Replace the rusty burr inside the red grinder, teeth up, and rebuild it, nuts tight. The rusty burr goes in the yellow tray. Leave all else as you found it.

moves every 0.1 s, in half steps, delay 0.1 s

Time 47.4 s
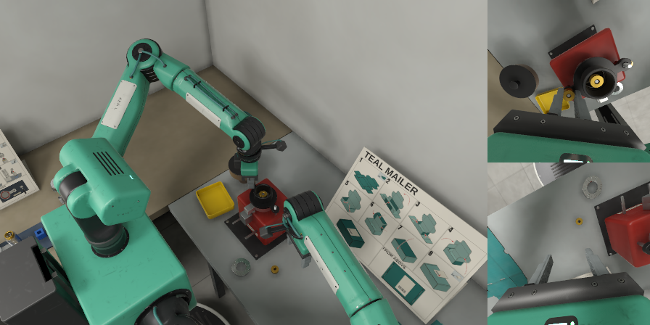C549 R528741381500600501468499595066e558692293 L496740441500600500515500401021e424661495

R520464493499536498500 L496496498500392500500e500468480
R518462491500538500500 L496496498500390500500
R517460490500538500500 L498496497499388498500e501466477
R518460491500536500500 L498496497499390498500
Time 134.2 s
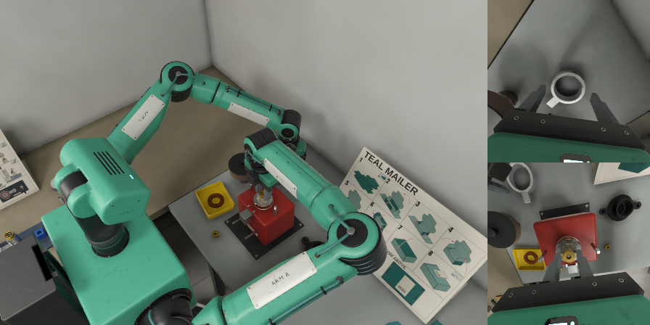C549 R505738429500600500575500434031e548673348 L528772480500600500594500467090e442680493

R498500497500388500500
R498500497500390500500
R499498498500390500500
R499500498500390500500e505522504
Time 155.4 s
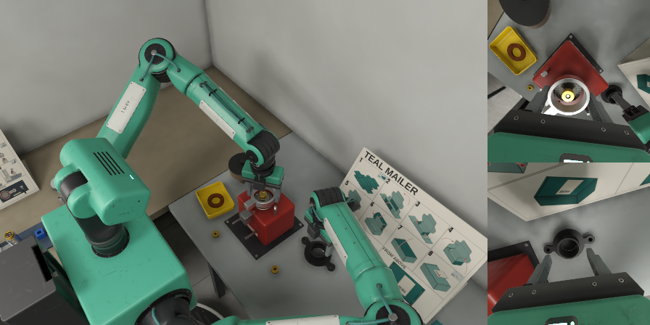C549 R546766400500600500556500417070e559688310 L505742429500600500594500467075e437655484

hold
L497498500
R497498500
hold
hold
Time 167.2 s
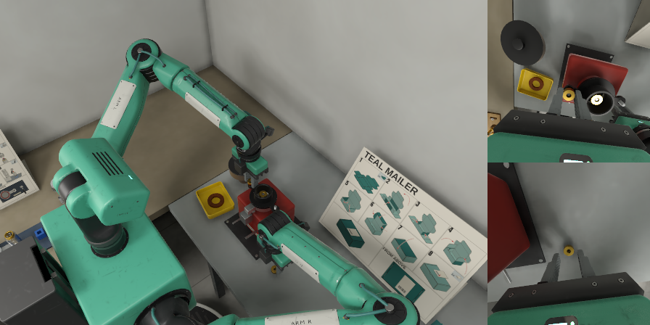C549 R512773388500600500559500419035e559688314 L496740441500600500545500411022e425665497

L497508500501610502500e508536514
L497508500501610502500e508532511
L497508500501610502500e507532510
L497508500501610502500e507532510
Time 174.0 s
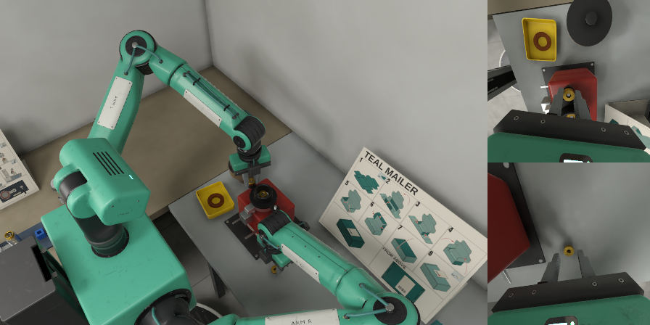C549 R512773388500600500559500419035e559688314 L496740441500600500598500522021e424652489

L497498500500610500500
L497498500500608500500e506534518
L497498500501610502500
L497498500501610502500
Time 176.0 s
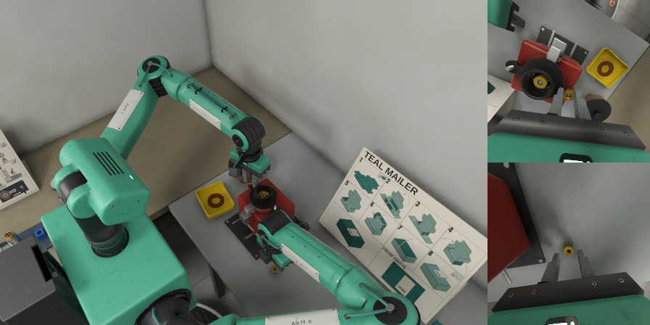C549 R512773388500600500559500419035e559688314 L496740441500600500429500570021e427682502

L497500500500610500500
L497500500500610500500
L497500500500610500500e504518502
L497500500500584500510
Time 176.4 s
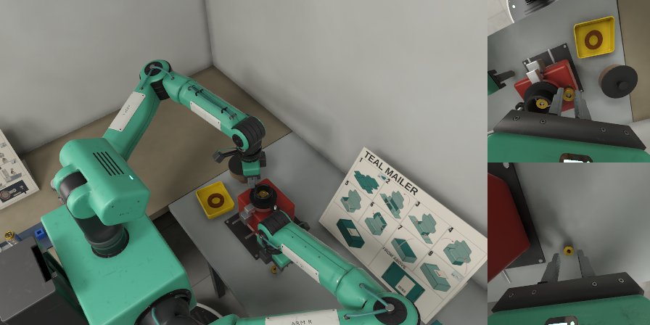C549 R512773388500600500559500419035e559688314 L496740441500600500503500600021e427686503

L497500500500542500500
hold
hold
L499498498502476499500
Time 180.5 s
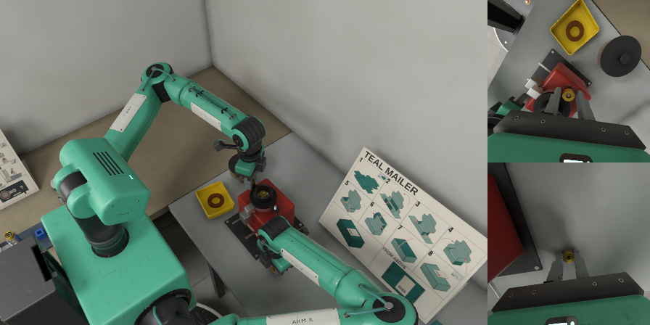C549 R512780388500600500559500419021e560692315 L496740441499600500541500591030e428688503

R500488500 L497498500502454499500e499490498
R502474496 L499498498500412500500
R511454492 L499498498500394500500e499484498
R523434491 L498500497500390500500
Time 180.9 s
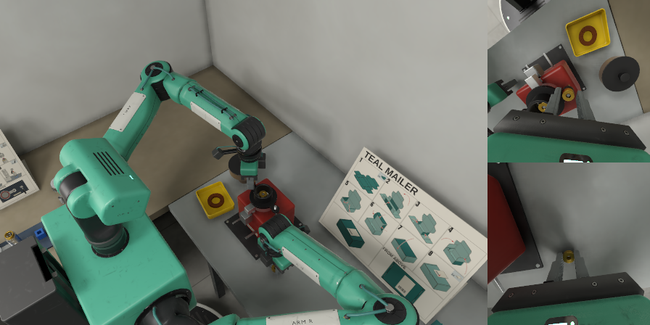C549 R513774387500600500559500419021e559689313 L496740441499600500488500599030e428685503

R532418486 L496498498499390498500e498484497
R541410482 L497498500499388498500
R545404480 L497498500500388500500e498478494
R545404480e481462447 L499498498500390500500
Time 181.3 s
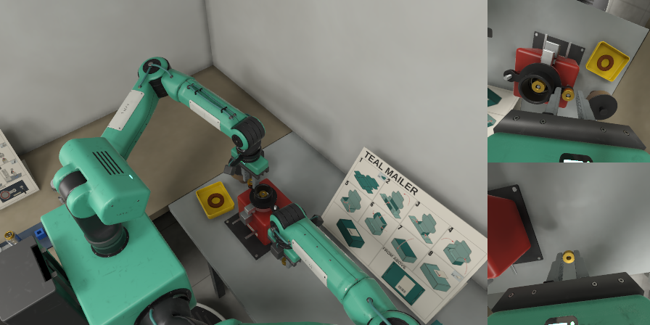C549 R521758385500600500559500419021e558683303 L496740441500600500425500566030e427682503

R546404481 L499498498500390500500
R546406481 L497498500500390500500
R540418483 L498500501500390500500e501484494
R532430486 L500498500500390500500
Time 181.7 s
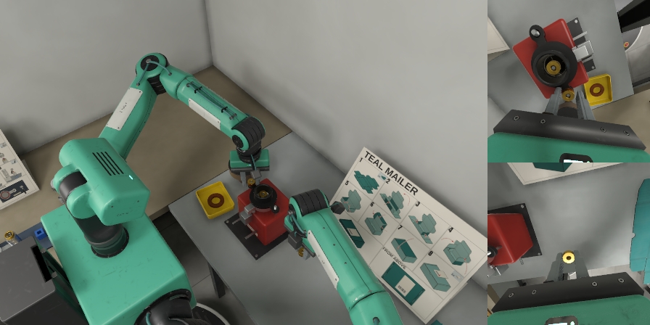C549 R531738381500600501559501419021e554676291 L496740441500600500400500490030e426678502

R520450490 L497498500500390500500e498476491
R511470495 L497498500500390500500
L497498500500390500500e498476491
R500494500 L497498500500390500500
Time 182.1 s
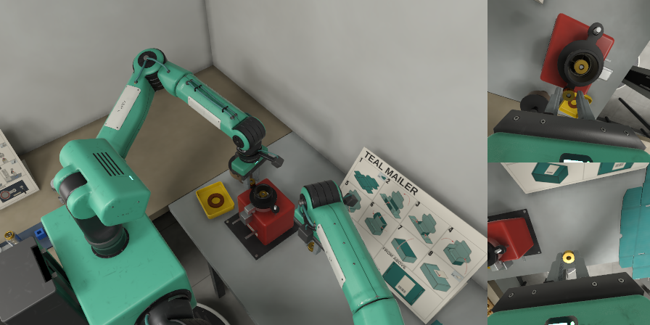C549 R536728379500600500559500419021e552673287 L496740441499600500449500414030e426671500

L497498500499390498500e497472490
L497498500499390498500
L499498498500390500500
L499498498500390500500e502476486
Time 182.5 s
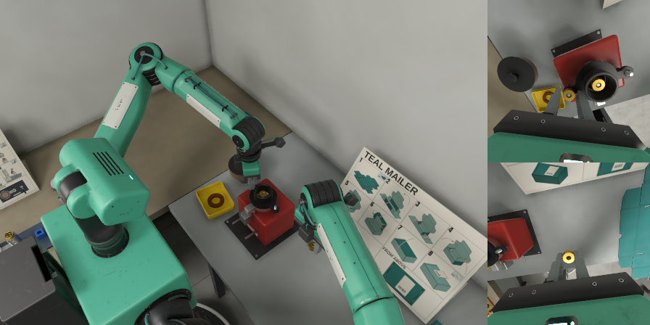C549 R536728379500600500559500419021e552673287 L496740441500600500518500402030e425667498

L497498500500390500500
L497498500500390500500e499470486
L497498500499390498500
L497498500502390499500e500468483
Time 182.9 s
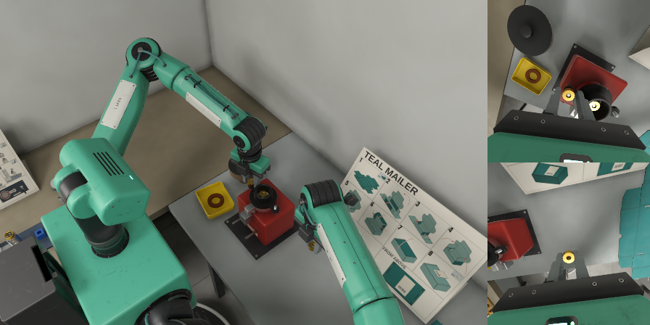C549 R536728379500600500559500419021e552673287 L496740441500600500590500456030e424659494

L497498500500390500500
L499498498499388498500e501466477
L497498500499390498500
L497498500500400500500e501466474
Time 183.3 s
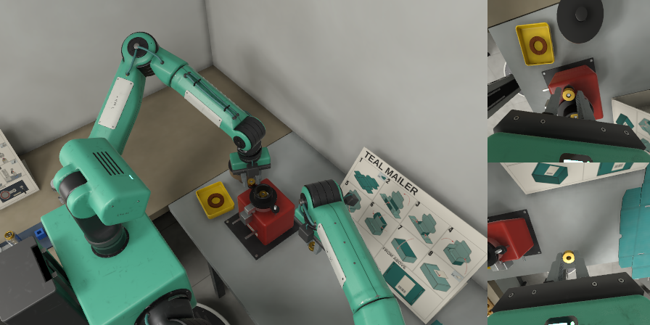C549 R536729379500600500559500419021e552673287 L496740441500600500596500527030e424654491

L497498500500438500500
L497498500500478500500
hold
L498498501500500500469
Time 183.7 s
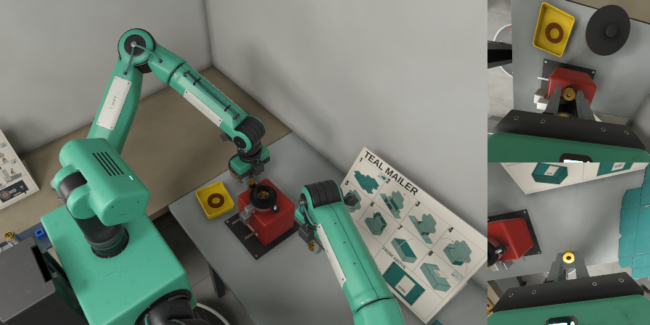C549 R536729379500600500559500419021e552673287 L496740440499600500579501562030e424648487

hold
hold
hold
R497498500500492500500 L497498500502508499500
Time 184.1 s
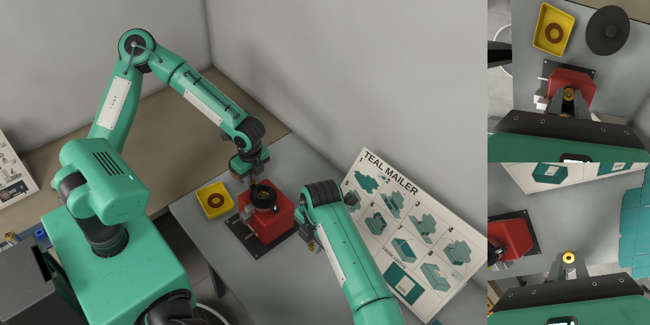C549 R536728379500600500559500419021e552673287 L496740441499600500579501562022e424648487

R497498500500454500500e502504503 L497500500500546500500
R497498500500414500500 L497500500500588500500
R498498501500394500500 L497500500500606500500
R497498500500390500500e508518504 L497500500500608500500e505538524
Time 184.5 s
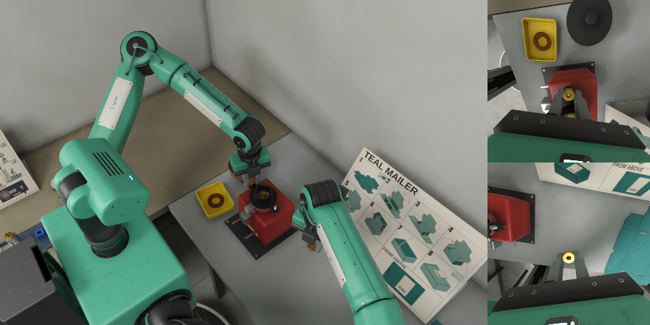C549 R536728379500600500587500452021e552674287 L496740441500600501598500522022e424652490

R497498500500390500500 L497500500500610500500
R497498500500392500500e505516504 L497500500500610500500e504534519
R497500500500392500500 L497500500498610501500
R497498500500390500500 L497500500500610500500e506534515
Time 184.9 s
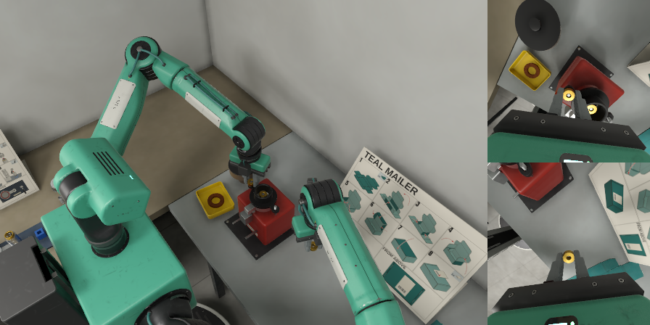C549 R536729379500600500591500541021e554679288 L496740441500600500576500435021e424662495

R497498500500390500500 L497500500500610500500
R497498500500390500500e505514504 L497500500500610500500e505530511
R497498500498388501500 L497500500501610502500
R497498500498390501500 L497500500501610502500
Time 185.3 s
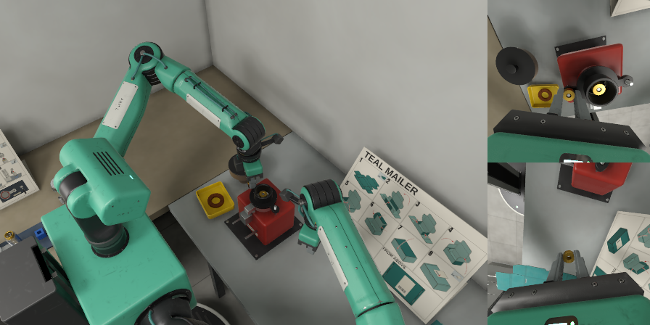C549 R536728379500600500541500591021e555682288 L496740441500600500514500401021e425666498

R497498500501390502500e505514504 L497500500500610500500e506528508
R497498500501390502500 L497500500500610500500
R497498500500390500500 L497500500500610500500
R497498500500390500500e505514506 L497500500500612500500e506524505
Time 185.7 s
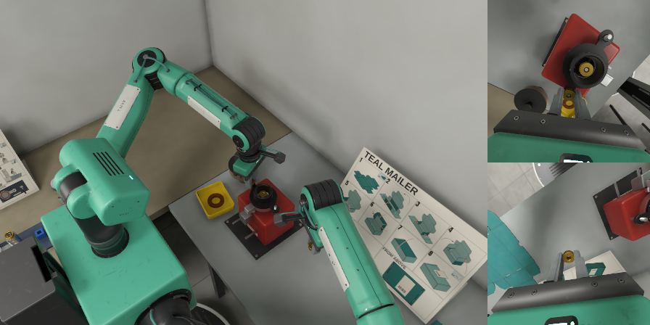C549 R536729379500600500451500587021e556686289 L496740441500600500429500430021e426674501

R497498500500390500500 L497500500500610500500
R497498500500398500500 L497500500500610500500
R498498501500436500500 L497500500500610500500e505520504
R497498500500476500500 L497500500502610499500
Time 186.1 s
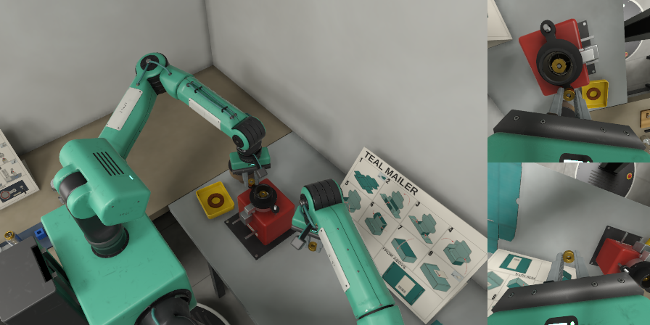C549 R536728379500600500407500537021e557689290 L496740441500600500400500505021e426678502

L497500500502610499500
R497498500 L497500500500610500500e505522504
L497500500500610500500
L497500500500610500500
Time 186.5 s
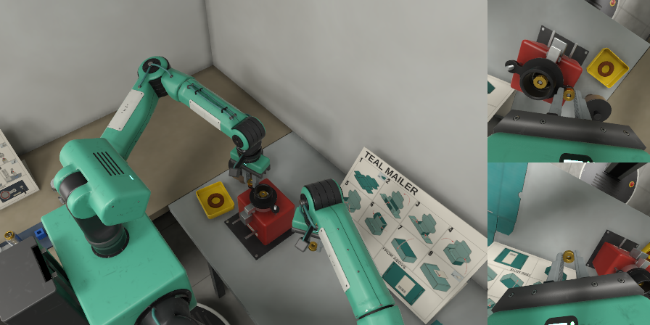C549 R536728379500600500406500535021e557689290 L496740441500600500435500576021e427683503

L497500500501612502500e507520502
L497500500500610500500
L497500500500610500500e504516502
L497500500500602500500
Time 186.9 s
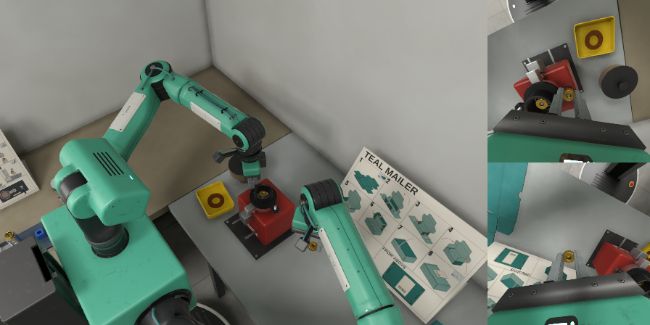C549 R536728379500600500406500535021e557689290 L496740441500600500503500600021e427686503

L497500500500564500500
L497500500500524500500
hold
hold
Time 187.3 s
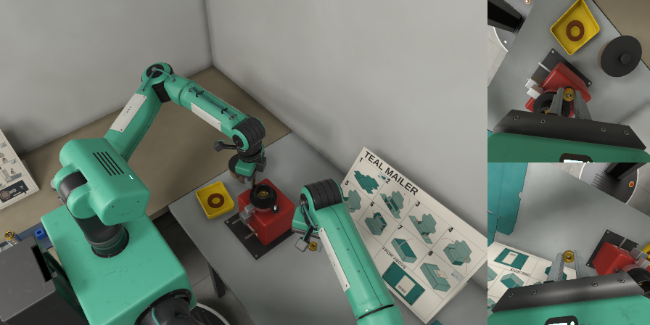C549 R536728379500600500406500535021e557689290 L496740441500600500541500591021e428688504

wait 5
L497500500500500500510
hold
hold
hold
R494500505 L497490500
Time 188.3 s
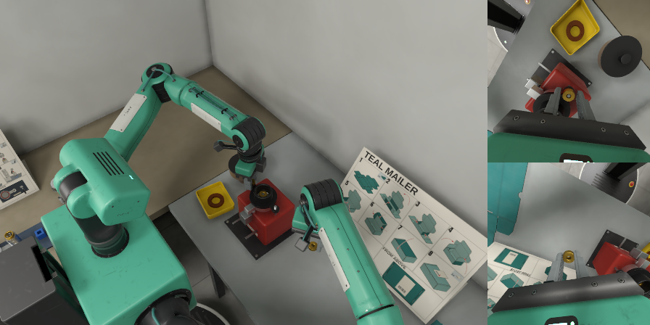C549 R536728379500600500406500535021e557689290 L496741441499600500541500591031e428688504

R488502514502496499500e502492516 L497476500502498499500
R479504533500492500500 L492464506502490499500
R467504554500490500500 L481456519500476500500
R456508572500488500500 L469460532500466500500e458478514
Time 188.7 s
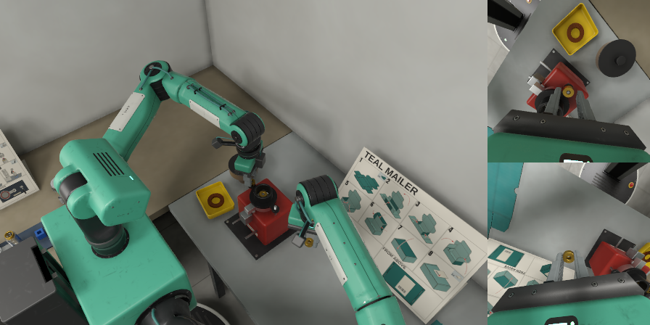C549 R533729384500600500405500531021e557688294 L495735441500600501536500593031e427686503

R452510583502484499500 L462470543499462498500e446484517
R450510584502484499500 L458480544500462500540e443494520
R450510584500484500500 L457484546500462500540e443500517
R454512579500484500500 L456490545500462500540e442502515
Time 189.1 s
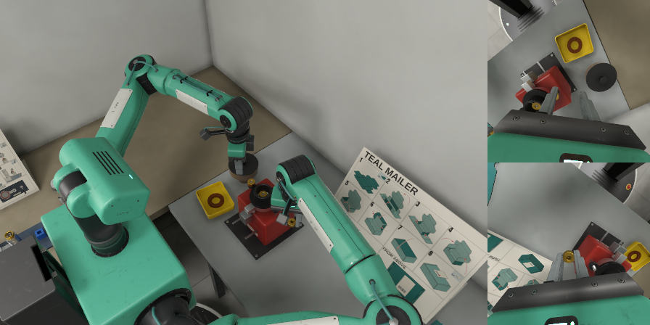C549 R521732404500600500402500519021e558686319 L486729452500600500504500600065e413683508

R457512574502486499500 L459492545500462500540e439502515
R465510558502488499500 L459494545500464500526e439502512
R476508538 L456496545500464500500
R487506519501496502500 L458498544500462500500
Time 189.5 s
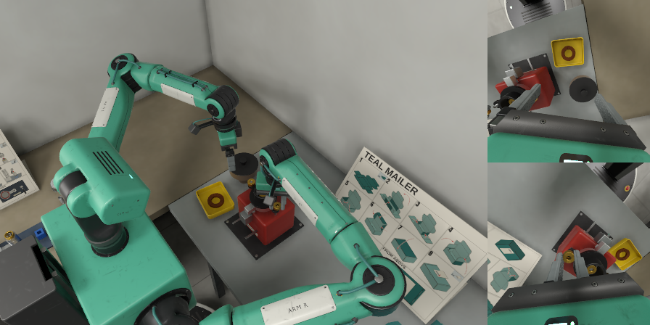C549 R514735416500600500401501511021e557686333 L478728461500600500480500598110e402683510

L458498544501462502500
L460500544501462502500
L460502544500464500500
L462502540500468500500
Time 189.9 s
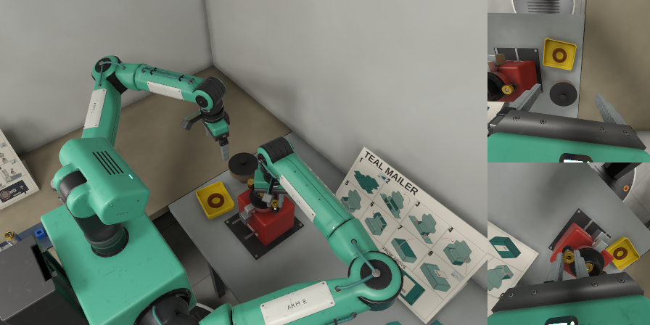C549 R513735418500600500400500510021e556687336 L469729471500600500453500588110e388685512

L468504531500472500500
L480502520501482502500e474500499
hold
hold
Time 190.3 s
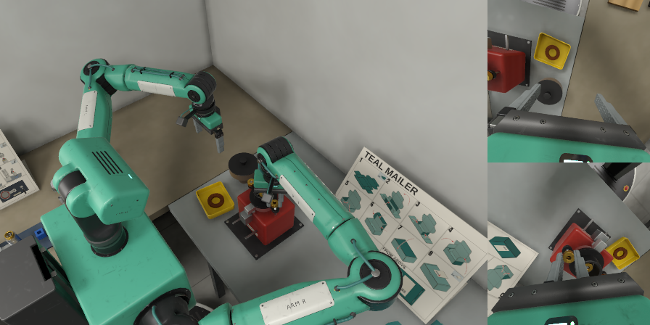C549 R513735418500600500400500510021e556687336 L463730477500600500438500579110e379688512

hold
hold
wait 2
R501498494 L498498494
hold
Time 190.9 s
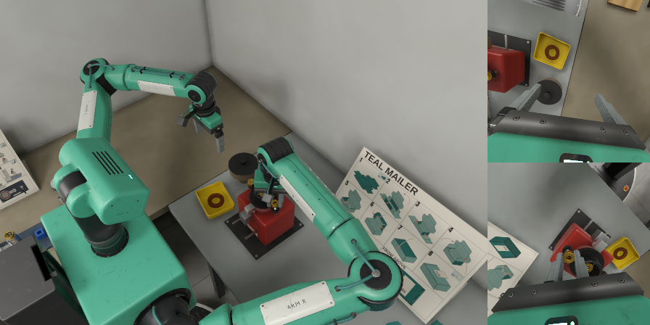C549 R513735418500600500400500510021e556687335 L463730477499600500438500579110e379687512

hold
hold
R500500500500486500500 L502496503495488504500
R501504502500472500500 L505498506492476509500
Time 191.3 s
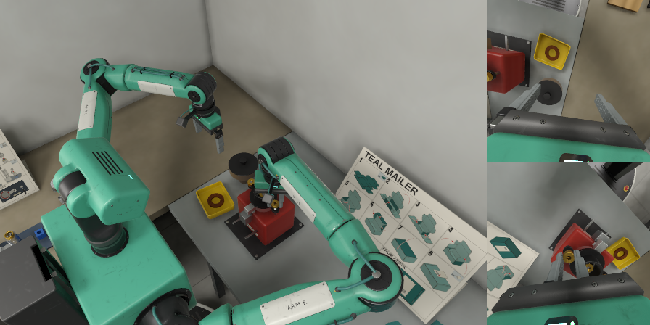C549 R513735417500600500400500509021e556687335 L463730477499600500438500578110e379687512

R503510500500466500500 L506504508491470512500
R502514499502464499500 L506512505488470511500
R500514497502464499500 L505514504487468512500
R499514498502476499500 L504516502485468511500
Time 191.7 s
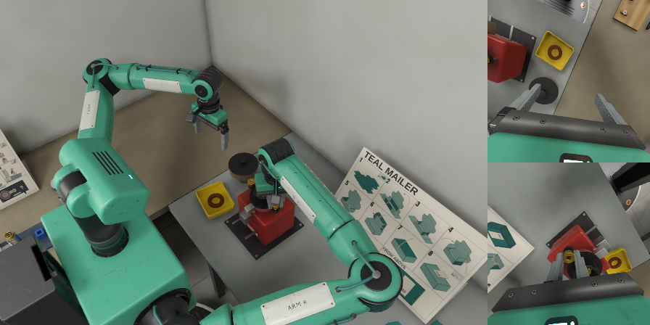C549 R514738418500600500402500482021e557690336 L465731479492599490422500562110e381688512

R499508498500526500500e500498500 L504516502484468509500
R499506498500580500500e497484500 L503518500484468509500
R499506498500606500500 L504518499486468508500
R499506498500612500500 L504518499485468506500
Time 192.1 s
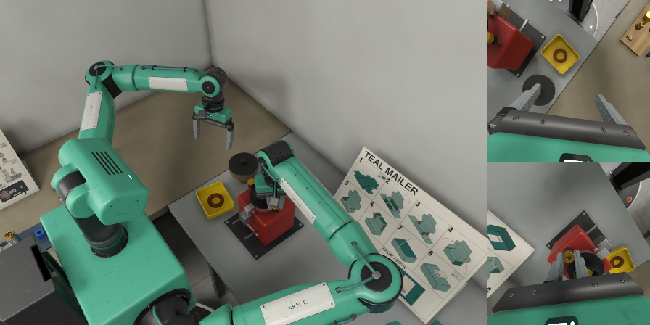C549 R514738418500600500400500503021e556688335 L465735479489597478410500544110e381690512

R499506498502612499500 L506516501484468505500e493508500
R499506498502614499500 L506516501484468505500
R499506498500614500500e496482501 L506516501482468503500
R499506498500612500500 L506516498481470501500
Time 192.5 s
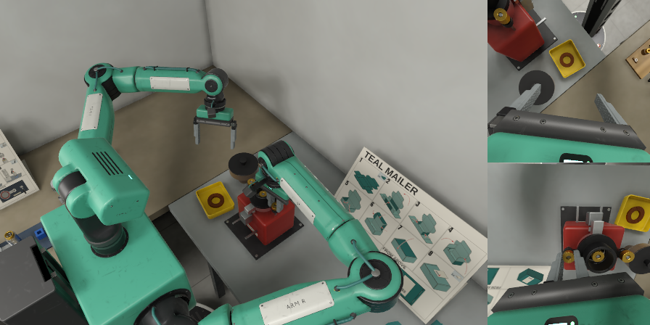C549 R514738418500600500435500576021e556685335 L467739480492593464402500521110e379693513

R499506498500614500500 L506516498481468501500
R499506498500614500500 L507516500483468500500
R497506500500612500500e494480502 L507516500483468500500
R498506501500612500500 L508516501483468497500
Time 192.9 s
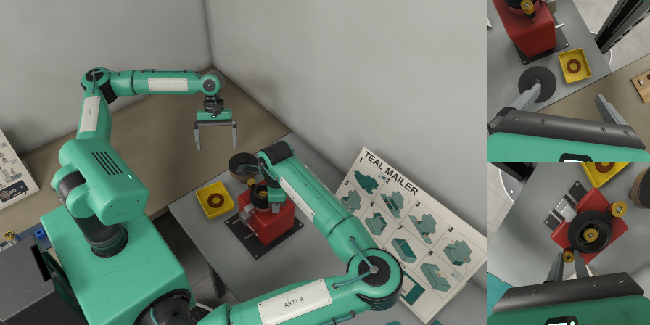C549 R514739418500600500522500598021e555680334 L468743480503586449400500494110e373698513

R498506501500612500500 L507518502482468496500
R498506501500612500500 L507516502482470496500
R500506500500612500500e491476504 L510516503484468495500
R500506500500612500500 L510516503484468495500
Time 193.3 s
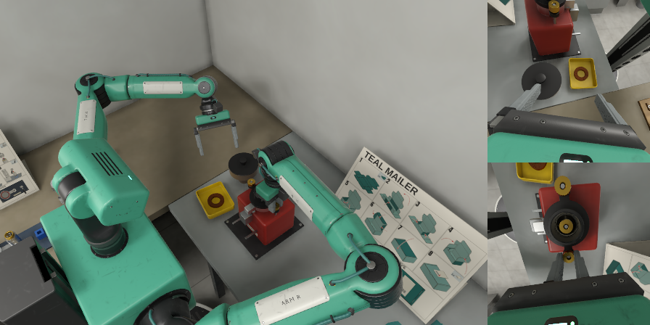C549 R514739418500600500586500550021e553675334 L470747481518578441404500471110e366702512

R500506500500614497500 L510516503482468493500
R500506500499612498500 L511516505484468492500
R500506500500614500500e490474503 L511514505486468491500
R500506500502614499500 L511514505486468491500
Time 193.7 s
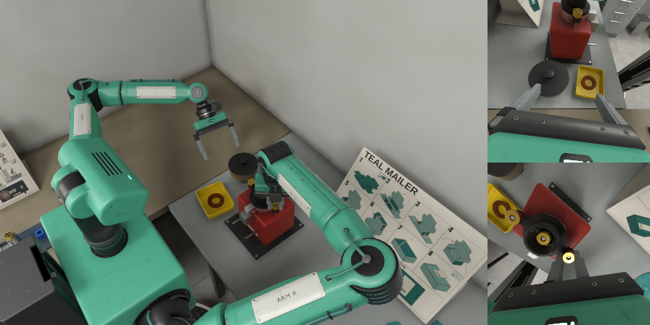C549 R514739418500600500598500481021e552671334 L472750481535571438413500451110e361705510

R500506500502614499500 L510516507486468488500
R500506500502612499500 L510516507486468488500
R500506500500612497500e485470506 L510514507488468487500
R500506500499612498500 L510514507488470487500
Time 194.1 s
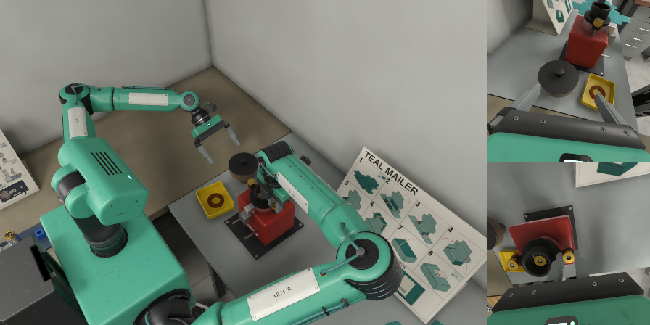C549 R514739418500600500551500414021e549665334 L475754483555560442427500431110e353707508

R500506500500612500500e480466507 L509512506492474489500
R500506500502614499500 L508510507494478492500
R502506499502612499500 L504504502496488495500
R502504499500604500500
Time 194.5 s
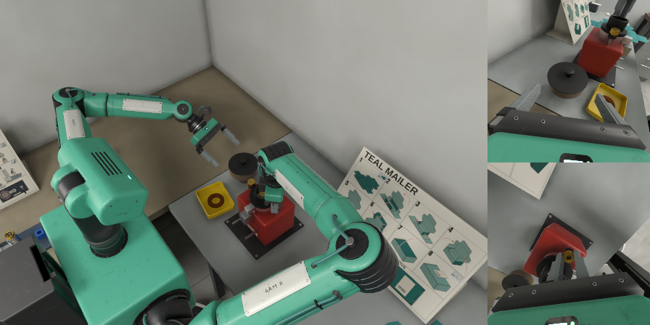C549 R514739418500600500462500407021e544655334 L477757485571551451443500418110e347709505

R502498499500566500500
R502492499500526500500
R502490499
hold
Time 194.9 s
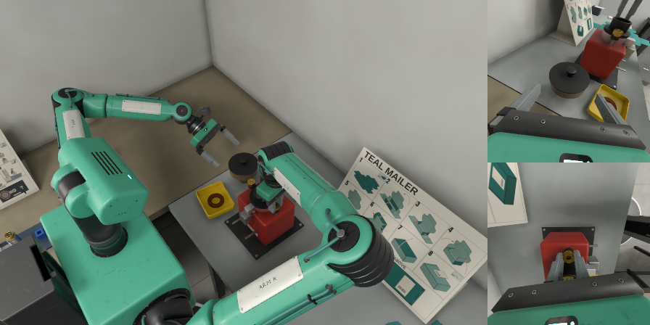C549 R514739418500600500430500429021e542653335 L477757485571551451444500417110e347709505

hold
R500490500502502499510
hold
R500494497500500500500
